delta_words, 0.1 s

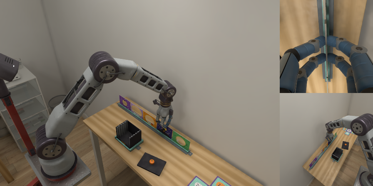R 137 855 869, -1 100 0, 72 1 69, 0, tips 18 -7 146, 18 6 146, -18 6 146, -18 -6 146. Camera 1767, 0 58 81, 100 1 0

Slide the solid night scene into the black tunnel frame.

R left 1 up 9 near 1t500518490i500473484m500473484r500527484
